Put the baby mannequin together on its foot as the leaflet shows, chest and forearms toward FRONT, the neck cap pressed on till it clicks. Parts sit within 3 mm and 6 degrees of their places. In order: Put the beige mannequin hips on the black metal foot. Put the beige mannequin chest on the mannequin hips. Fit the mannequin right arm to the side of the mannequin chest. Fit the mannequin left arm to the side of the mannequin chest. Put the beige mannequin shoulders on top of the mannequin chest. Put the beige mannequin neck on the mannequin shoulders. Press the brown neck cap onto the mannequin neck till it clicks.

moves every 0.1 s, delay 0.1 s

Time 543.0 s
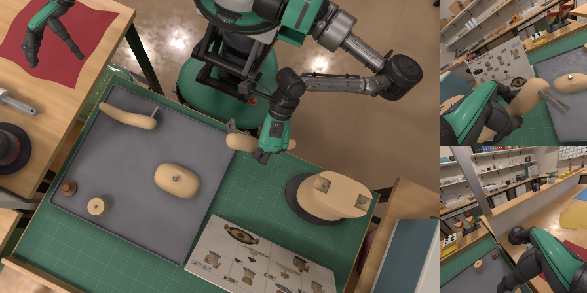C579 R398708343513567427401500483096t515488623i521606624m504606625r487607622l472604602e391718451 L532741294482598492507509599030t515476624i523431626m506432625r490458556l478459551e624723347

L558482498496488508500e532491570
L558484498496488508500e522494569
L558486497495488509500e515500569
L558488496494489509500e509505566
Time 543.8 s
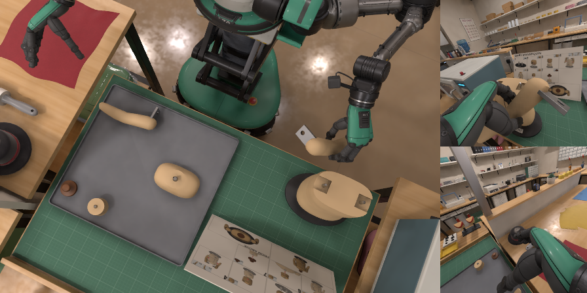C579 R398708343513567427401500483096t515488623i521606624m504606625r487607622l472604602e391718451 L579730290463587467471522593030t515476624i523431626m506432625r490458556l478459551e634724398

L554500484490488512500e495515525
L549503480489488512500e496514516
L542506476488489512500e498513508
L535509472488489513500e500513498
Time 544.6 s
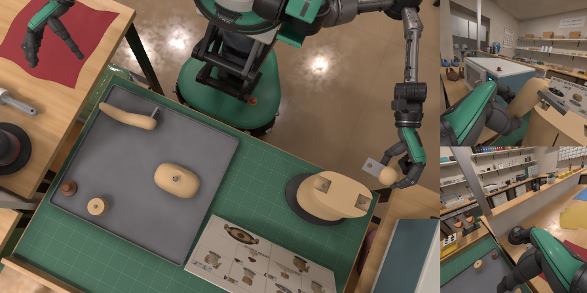C579 R398708343513567427401500483096t515488623i521606624m504606625r487607622l472604602e391719451 L610734270452557434438531572030t515476624i523431625m506432625r490458556l478459551e633735401

L493518460489494511500
L490515466491495509500
L490510476494497506500
L492506484496498504500
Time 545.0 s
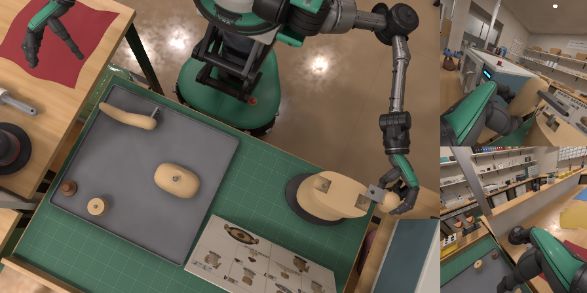C579 R398708343513567427401500483096t515488623i521606624m504606625r487607622l472604602e391719451 L609741253450538422427530561030t515476624i523431625m506432625r490458556l478459551e632749387

L495502492498499502500
Lt503467488r499499500
hold
hold
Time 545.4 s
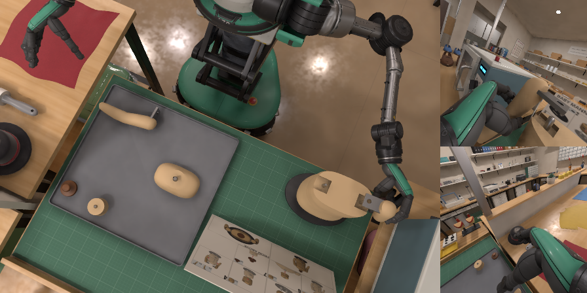C579 R398708343513567427401500483096t515488623i521606624m504606625r487607622l472604602e391719451 L607742249450533420425529559030t515476624i523431625m506432625r490457556l478458551e630753383

L499502501502501499500
L498505501504501498500
L498506501504501498500
L498506501
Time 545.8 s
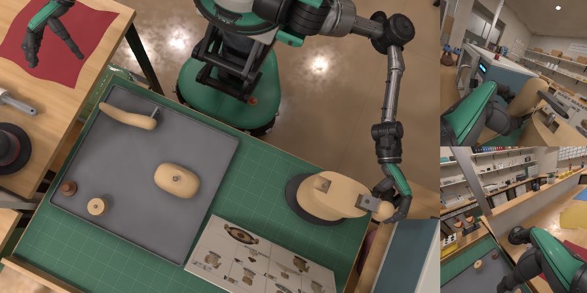C579 R398708343513567427401500483096t515488623i521606624m504606625r487607622l472604602e391719451 L606744249450538422426528561030t515476624i523431625m506432625r490457556l478459551e631751383

L498506501501500501500
L499507501
L500507500500500501500
L500508500
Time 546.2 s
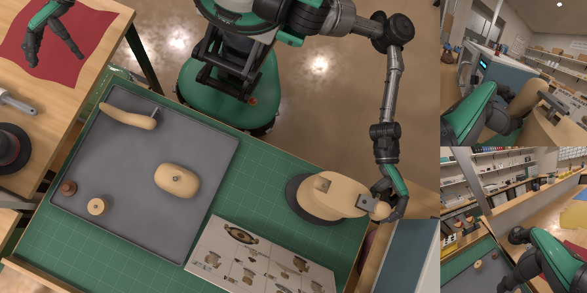C579 R398708343513567427401500483096t515488623i521606624m504606625r487607622l472604602e391719451 L606747249450538422426527561030t515476624i523431625m506432625r490457556l478459551e631751383

L500509500501500501500
L500511501501500501500
L499512501
L499510501500500501500
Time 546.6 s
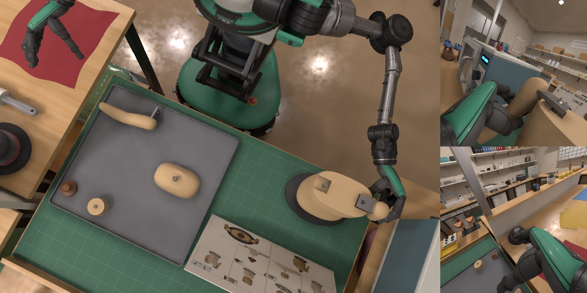C579 R398708343513567427401500483096t515488623i521606624m504606625r487607622l472604602e391719451 L606751249449538423425526562030t515476624i523431625m506432625r490457556l478459551e630753384

L500506500
L500502500
hold
hold
L500499501500499500500
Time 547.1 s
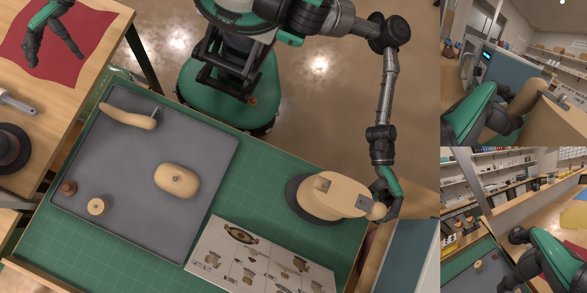C579 R398708343513567427401500483096t515488623i521606624m504606625r487607622l472604602e391719451 L606753249449537423425525561030t515476624i523431625m506432625r490457556l478459551e630754384

Lt501474492i499514496m500512495
L500500501500499500500t500491498i500505499m500504499
Lt500501500i500499500m500499500
Lt500501500m500499500
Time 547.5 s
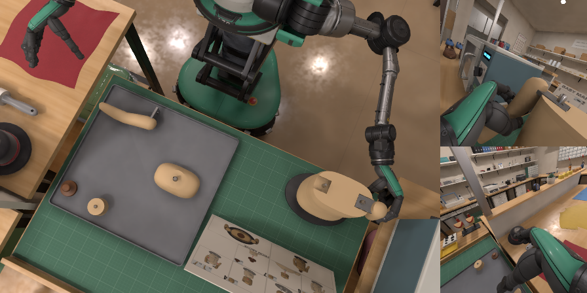C579 R398708343513567427401500483096t515488623i521606624m504606625r487607622l472604602e391719451 L606753249450537422425525561031t515477624i524431626m506431625r490457556l478459551e629755384

Lt500501500i499498500m500498500
Lt500501500i500498500m500498500
Lt500505500i500494500m500494500r500501501l500501501
Lt500507500i500494500m500494500r500500503
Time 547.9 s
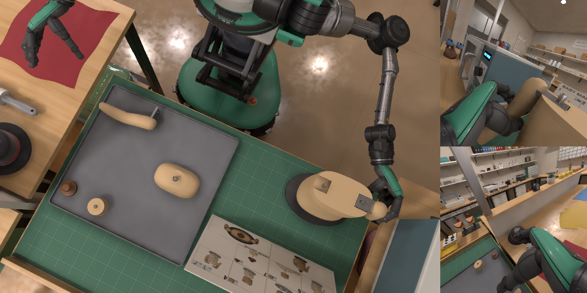C579 R398708343513567427401500483096t515488623i521606624m504606625r487607622l472604602e391719451 L606753249450537422424525561037t515480625i523428626m506429625r490457556l478459551e629755384

Li500496500r500501504l500501504
Lt500503500r501503504
Lr500502506l501501506
hold
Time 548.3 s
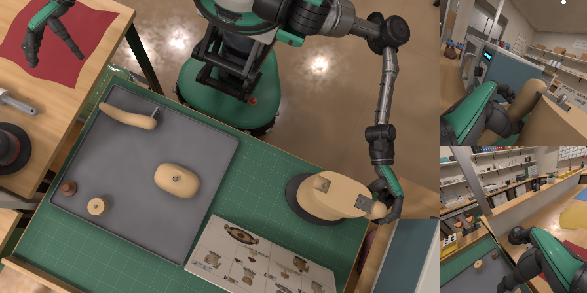C579 R398708343513567427401500483096t515488623i521606624m504606625r487607622l472604602e391719451 L606753249450537422424525561047t515485624i523423626m506423625r490459560l478460554e629755384

Lt500501500i501500500l500500503
Lr500500502l500500502
Lm501500500
hold
Lt500501500r500500501
L500499502
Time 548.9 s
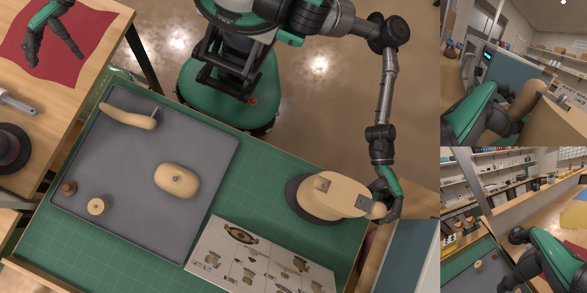C579 R398708343513567427401500483096t515488623i521606624m504606625r487607622l472604602e391719451 L606753249450537422424525561046t515484624i524423626m507423625r490460566l478461559e629755384

L504497512
L510493523500499500500t501501500l501500500
L517480528501498500500t501500500
L520465526502497500500t500499500
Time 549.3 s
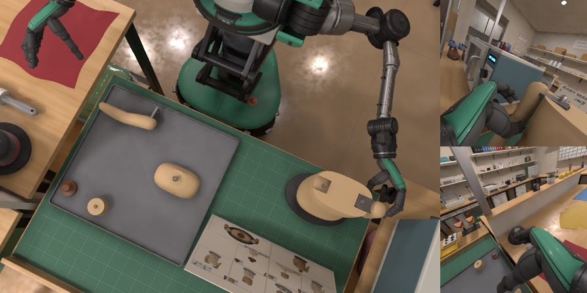C579 R398708343513567427401500483096t515488623i521606624m504606625r487607622l472604602e391719451 L608752255450538422424525560047t515485624i524423626m507423625r490460566l479461559e630754389

L511453516504497499500e507475509
L497448506505497498500t500502500i500497500m500497500e507477493
L478452499506499497500t500504500i500495500m500495500
L463460497506501497500
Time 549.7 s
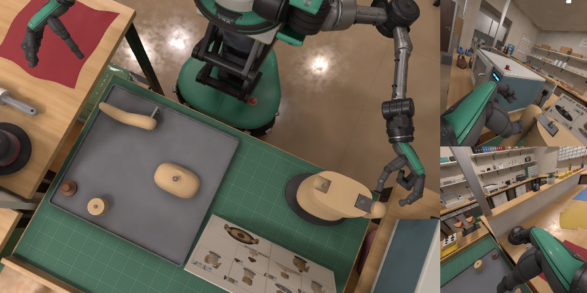C579 R398708343513567427401500483096t515488623i521606624m504606625r487607622l472604602e391718452 L609731261455544422422522558050t515486624i524420626m507421625r490460566l479461559e633743392

L452470497506503496500t500503500
L447477497506503496500
L445485498506504496500
L444489499506506495500e497486461
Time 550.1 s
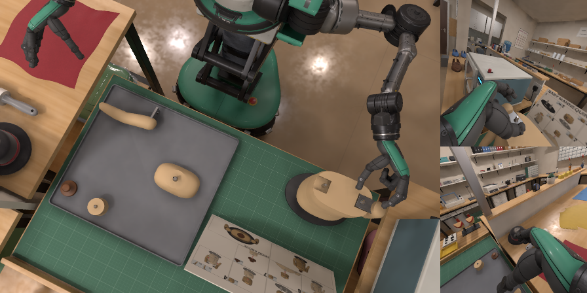C579 R398708343513567427401500483096t515488623i521606624m504606625r487607622l472604602e391718452 L588721260454553429426521564055t515489624i524418626m507418625r490460566l479461559e634735378

L444493500505506495500
L443496502505506495500
L443499503505507495500
L443501505505507495500
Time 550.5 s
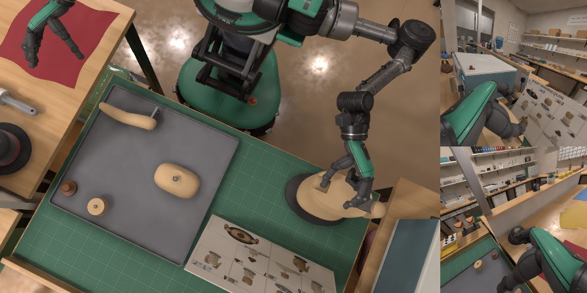C579 R398708343513567427401500483096t515488623i521606624m504606625r487607622l472604602e391719451 L568720261453560436432521570056t515489624i524418626m507418625r490460566l479461559e632731366

L444504506505507495500
L444506507505508495500
L445507508505508495500
L445508509505508495500
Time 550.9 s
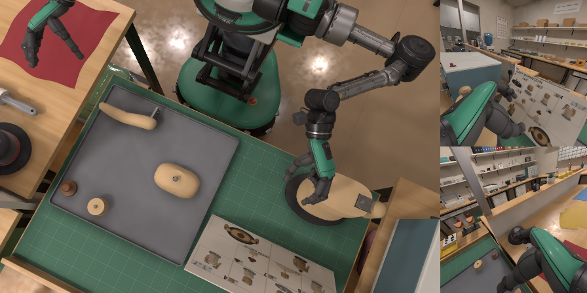C579 R398708343513567427401500483096t515488623i521606624m504606625r487607622l472604602e391718451 L542723265451569447443520579056t515489624i524418626m507418625r490460566l479461559e624723347

L445510510505508495500e474485465
L446512512505508495500e472484467
L447513513504508494500e469486469
L447514514504508494500e467487470
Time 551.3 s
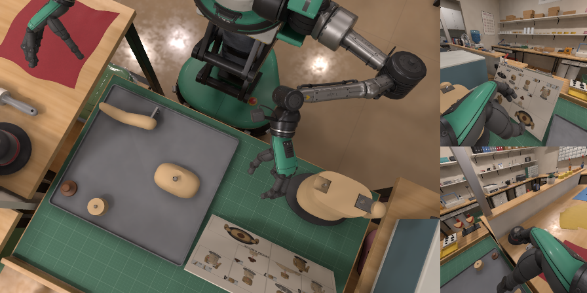C579 R398708343513567427401500483096t515488623i521606624m504606625r487607622l472604602e391718452 L520728270451576457453519586056t515489624i524418626m507418625r490460566l479461559e612717333

L447515515505509494500e464488472
L449515517505509495500e463489476
L450518519504509494500e462492478
L450517520504509494500e460492480
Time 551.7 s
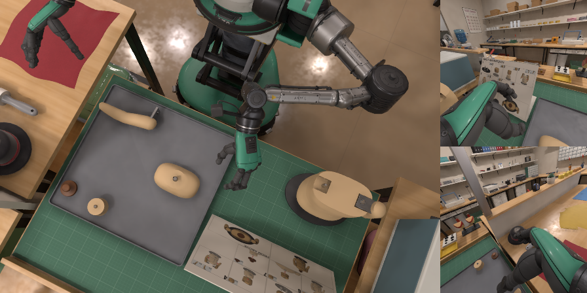C579 R398708343513567427401500483096t515488623i521606624m504606625r487607622l472604602e391719451 L498735277454583468466517593056t515489624i524418626m507418625r490460566l479461559e597713322

L451519521504509494500e458495482
L452520521505509494500e456495485
L453522522505509494500
L453521523504509494500
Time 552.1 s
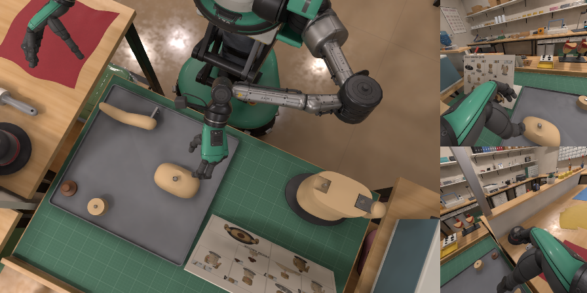C579 R398708343513567427401500483096t515488623i521606624m504606625r487607622l472604602e391719451 L481742285458588478478513597056t515489624i524418626m507418625r490460566l479461559e584711317

L454522525504509494500
L455523526504509494500e456502495
L457523527504509494500e455500499
L458524528504509494500e456503501
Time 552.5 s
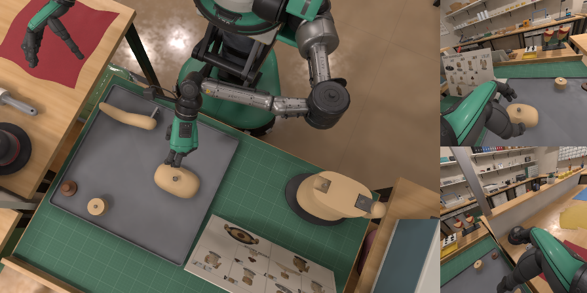C579 R398708343513567427401500483096t515488623i521606624m504606625r487607622l472604602e391719451 L460753297465593489493509599056t515489624i524418626m507418625r490460566l479461559e560711313

L459525529504509494500e457507503
L460527530504509494500e457510505
L460525531504509494500e458509508
L461527532504510494500e457510511
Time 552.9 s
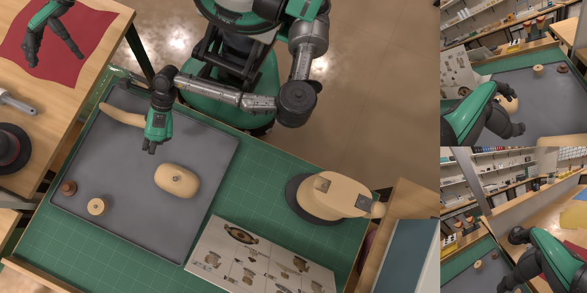C579 R398708343513567427401500483096t515488623i521606624m504606625r487607622l472604602e391719451 L444764310473596499506503600056t515489624i524418626m507418625r490460566l479461559e542715316

L462527532504510494500e458511514
L464527532503509494500e460512516
L469524529503508495500
L475520525502506496500e472517514
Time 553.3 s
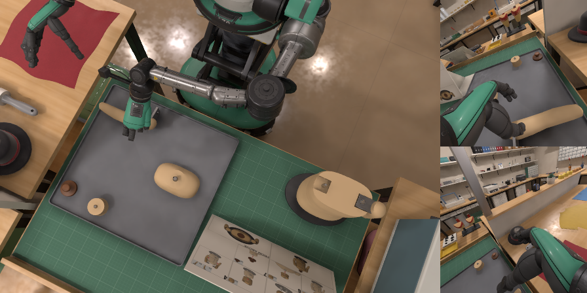C579 R398708343513567427401500483096t515488623i521606624m504606625r487607622l472604602e391718451 L430774322482598506518497598056t515489624i524418626m507418625r490460566l479461559e529718320

L483513517502504497500e480520511
L489509512501503498500e488520507
L495505506e495512503
hold
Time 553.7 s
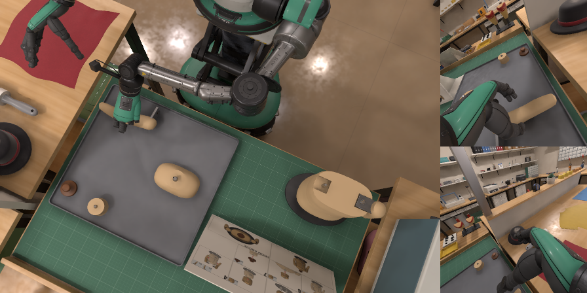C579 R398708343513567427401500483096t515488623i521606624m504606625r487607622l472604602e391719451 L424780329487599510523494597056t515489624i524418626m507418625r490460566l479461559e519726325

hold
L500499499500500500500
hold
hold
L501505500
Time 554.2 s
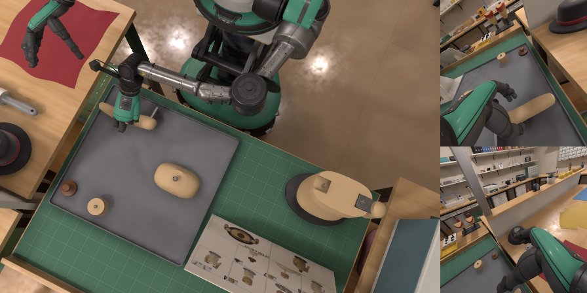C579 R398708343513567427401500483096t515488623i521606624m504606625r487607622l472604602e391719451 L424780328487599510523494597056t515489624i524418626m507418625r490460566l479461559e519726325

L501511501e501512500
L501516501e501520501
L500518501
L499519500
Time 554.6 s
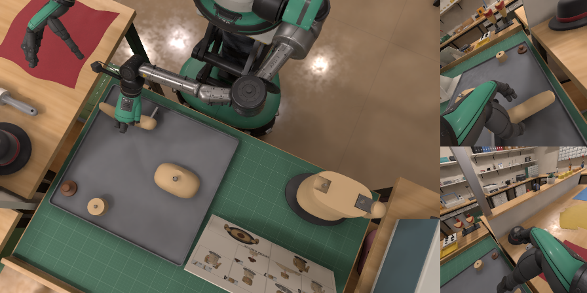C579 R398708343513567427401500483096t515488623i521606624m504606625r487607622l472604602e391718451 L424784329487599510523494597056t515489624i524418626m507418625r490460566l479461559e520731325

L499517501
L499513501
L500509501e500510501
L500505500
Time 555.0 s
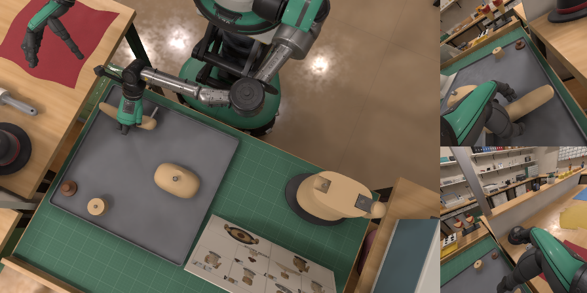C579 R398708343513567427401500483096t515488623i521606624m504606625r487607622l472604602e391718451 L423790329487599510523494597056t515489624i524418626m507418625r490460566l479461559e519735326

hold
hold
Lt500496500i500503500m500503500
Lt500494500i500505500m500505500
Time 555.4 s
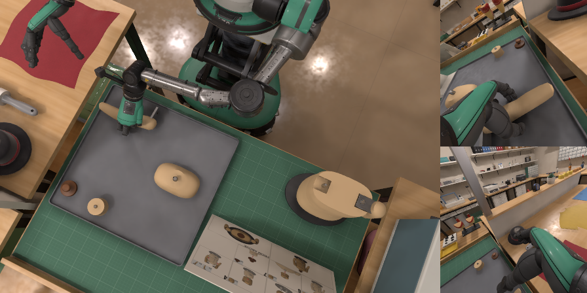C579 R398708343513567427401500483096t515488623i521606624m504606625r487607622l472604602e391719451 L423792329486599510523494597055t515488624i524418626m507419625r490460566l479461559e519737326

hold
Lt500495500i500505500m500505500
Lt500496500i500506500m500505500
Lt500496500i500506500m500505500
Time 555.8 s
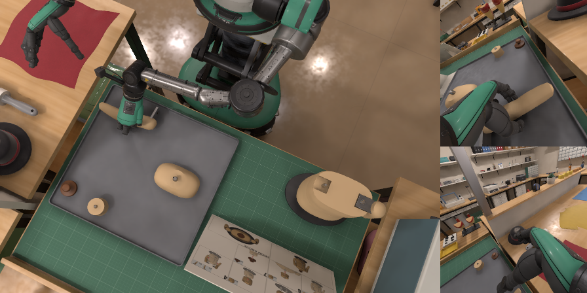C579 R398708343513567427401500483096t515488623i521606624m504606625r487607622l472604602e391719451 L423792329486599510523494597042t515482625i524425626m507425625r490460566l479461559e519737326

Lt500496500i500506500m500505500
Lt500496500i500506500m500505500
Lt500496500i500506500m500505500
Lt500495499i499504499m500502499
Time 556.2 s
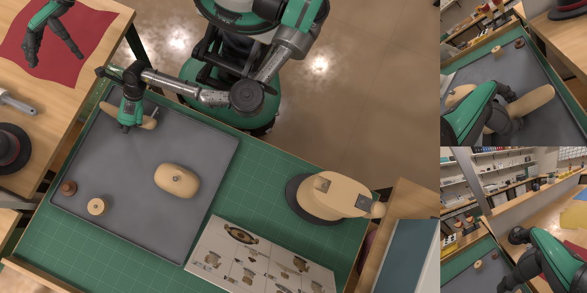C579 R398708343513567427401500483096t515488623i521606624m504606625r487607622l472604602e391719451 L423792329486599510523494597034t515479625i524432626m507430626r490460566l479461559e519737326

Lt501481495i498509497m499507497r500500498l500500498
Lt503469490i498514495m499513495r500500497
Lt504466488i498517495m499515494l501500497
Lt504466488i498518495m499517494r500500497
Lr500500497l501499498
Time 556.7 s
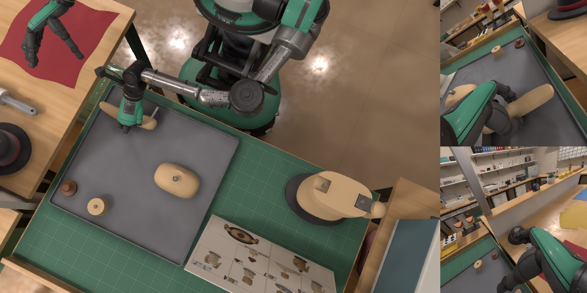C579 R398708343513567427401500483096t515488623i521606624m504606625r487607622l472604602e391719451 L423792329486599510523494597030t515476624i524432625m506430625r490460563l479461557e519737326

Lt503467488l500500498
Li498518494r500500497l500500498
hold
L501496500r500499497l500499498
L501491500
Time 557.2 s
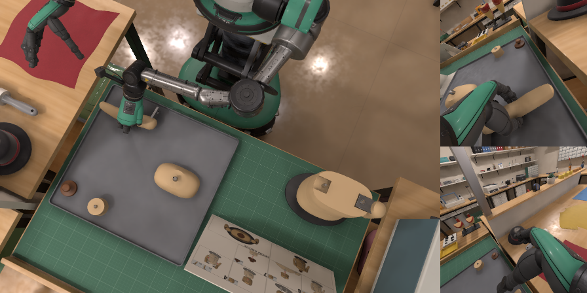C579 R398708343513567427401500483096t515488623i521606624m504606625r487607622l472604602e391719451 L423792329486599510523494597030t515477624i524432625m506431625r490460560l479460554e519737326

L500484500
L500478500r500499498l500499498
L500471500
L500466500
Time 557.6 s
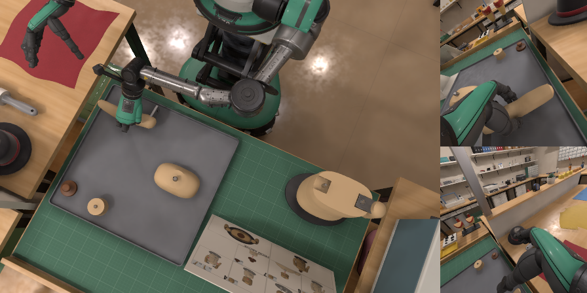C579 R398708343513567427401500483096t515488623i521606624m504606625r487607622l472604602e391719451 L424785329486599510523494597030t515477624i524432625m506431625r490459557l478459552e519734326

L500471500r500499499
L500479500e500488500
L500490500
hold
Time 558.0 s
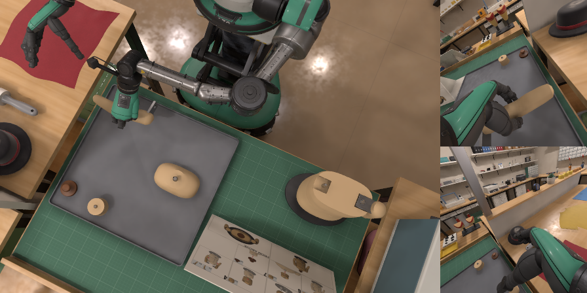C579 R398708343513567427401500483096t515488623i521606624m504606625r487607622l472604602e391718451 L424775329486599510523494597030t515477624i524432625m506431625r490458556l478458551e519730325

L500500501501500500500
hold
B500501501
L501500500 B501507509
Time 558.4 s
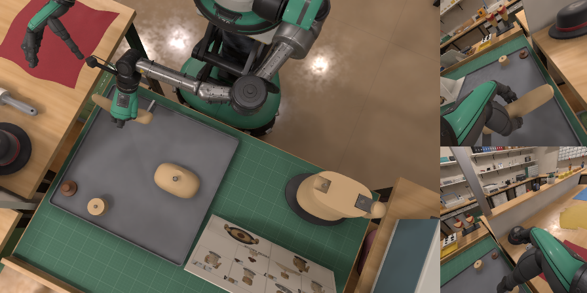C579 R398708343513567427401500483096t515488623i521606624m504606625r487607622l472604602e391718451 L423774329486599510523493597030t515477624i524432625m506431625r490458556l478458551e519729326

B503519523
B506533539
B508546554
B508555565
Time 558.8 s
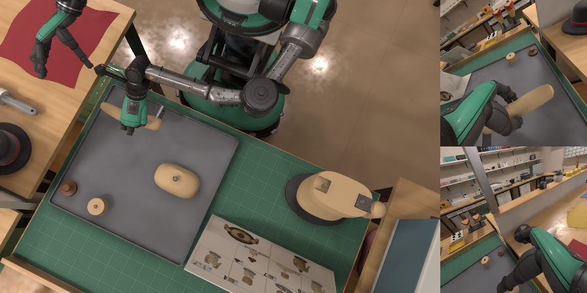C579 R412708329519567428403501475096t515488623i521606624m504606625r487607622l472604602e399718432 L438774317486599509515493599030t515477624i524432625m506431625r490458556l478458551e540729319

B508560571
B508561572
B508558568
B507551561
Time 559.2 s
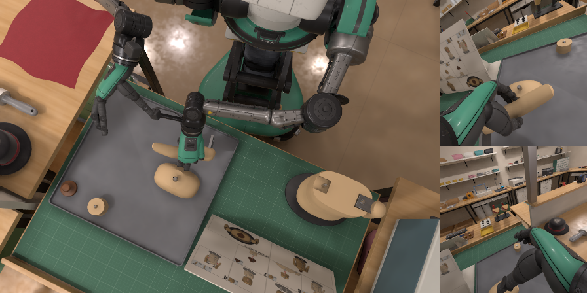C579 R450708299531567433409500459096t515488623i521606624m504606625r487607622l472604602e415718403 L478774293484599507498493600030t515477624i524432625m506431625r490458556l478458551e571729314

B507541549
B505528533
B503513516
hold
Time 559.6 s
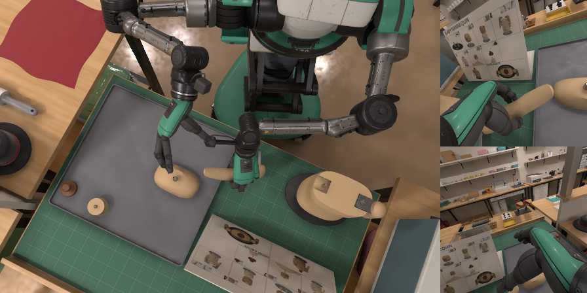C579 R486708281540567438416500446096t515488623i521606624m504606625r487607622l472604602e435718378 L514774278483598505484493598030t515477624i524432625m506431625r490458556l478458551e603729313

hold
hold
hold
hold
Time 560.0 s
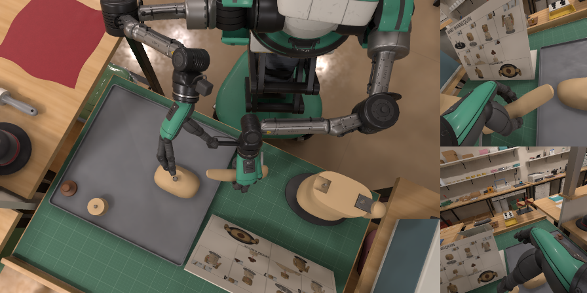C579 R484708281541567438416500445096t515488623i521606624m504606625r487607622l472604602e435718378 L513774278483599504483493598030t515477624i524432625m506431625r490458556l478458551e603729313

hold
hold
hold
hold
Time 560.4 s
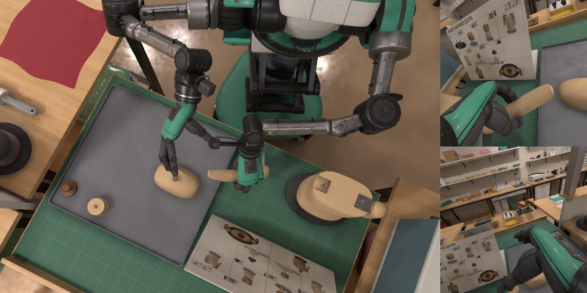C579 R484708281541567438416500445096t515488623i521606624m504606625r487607622l472604602e435718378 L513774278483599504483493598030t515477624i524432625m506431625r490458556l478458551e603729313

hold
L501492501498503499500
L502484502495506497500
L504474502491509495500
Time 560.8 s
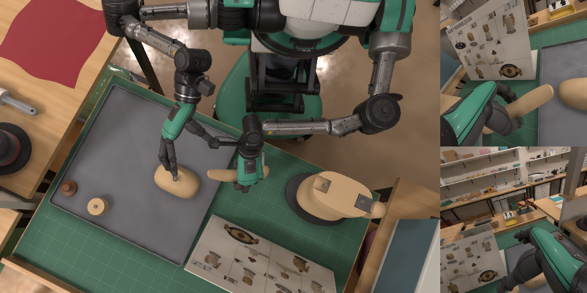C579 R484708281541567438416500445096t515488623i521606624m504606625r487607622l472604602e435718378 L513772279484599503486495599030t515477624i524432625m506431625r490458556l478458551e603728313

L505469502489511493500
L505467503488513493500
L506468503487513493500e510477500
L507470502487513493500
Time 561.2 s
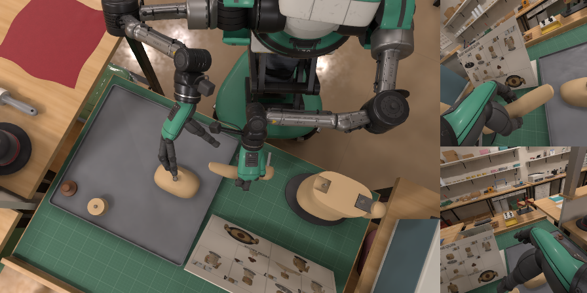C579 R484708281541567438416500445096t515488623i521606624m504606625r487607622l472604602e435718378 L516760279493599489502511599030t515477624i524432625m506431625r490458556l478458551e607720312

L507472502487513492500
L507474502488513492500
L508476502488513493500
L509478502487513493500
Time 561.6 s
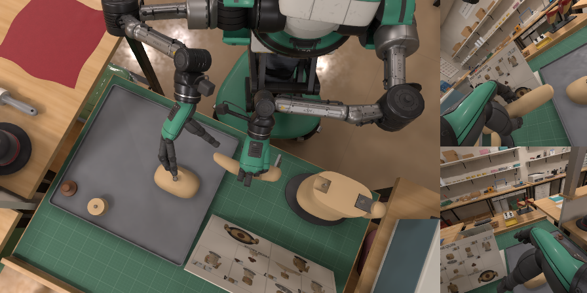C579 R484708281541567438416500445096t515488623i521606624m504606625r487607622l472604602e435718378 L519749279500596472522528593030t515477624i524432625m506431625r490458556l478458551e612712313

L509480502487513493500
L510481502487512493500e518485503
L511483501487512492500e520484504
L511486501487512492500
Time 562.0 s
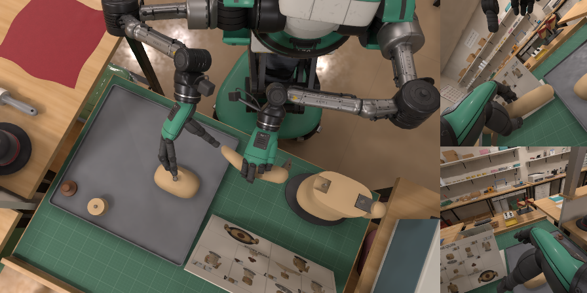C579 R484708281541567438416500445096t515488623i521606624m504606625r487607622l472604602e435718378 L522742279502590456539540583030t515477624i524432625m506431625r490458556l478458551e618708314

L511487501488512492500
L512489501488513493500
L513491500487513493500
L514494500487512492500
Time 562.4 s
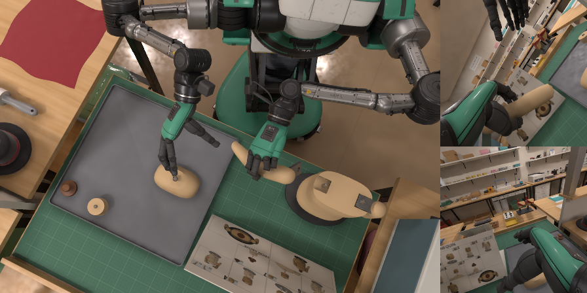C579 R484708281541567438416500445096t515488623i521606624m504606625r487607622l472604602e435718378 L528736279502579438560549564030t515477624i524432625m506431625r490458556l478458551e629704316

L514495500487512492500
L514497499487512492500e526497507
L515498499487512492500e526496509
L515500499487512492500
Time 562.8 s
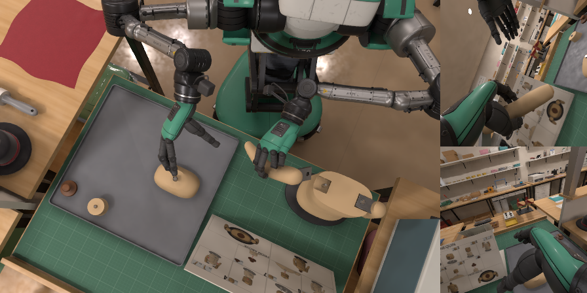C579 R484708281541567438416500445096t515488623i521606624m504606625r487607622l472604602e435718378 L532734278499567426573551545030t515477624i524432625m506431625r490458556l478458551e637703318

L516503499488512492500
L517505498488512492500
L518506498487512492500
L518508498487512492500
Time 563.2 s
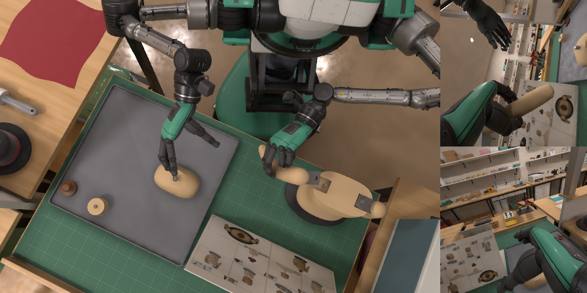C579 R484708281541567438416500445096t515488623i521606624m504606625r487607622l472604602e435718378 L540734276491551415586547520030t515477624i524432625m506431625r490458556l478458551e651705323

L518510498487512492500
L519513497487512491500e527510515
L519514497488511491500
L517512498490510492500
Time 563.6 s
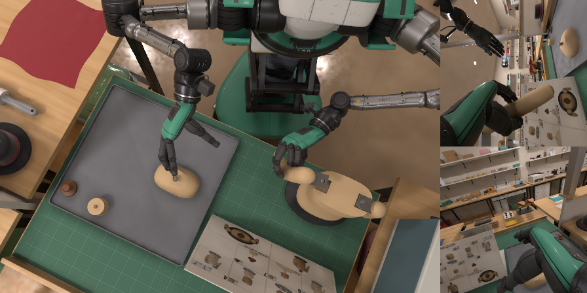C579 R484708281541567438416500445096t515488623i521606624m504606625r487607622l472604602e435718378 L546737275483538409592539499030t515477624i524432625m506431625r490458556l478458551e660708327

L514511498492508494500
L510508498494506496500
L506506498496504497500
L503503500
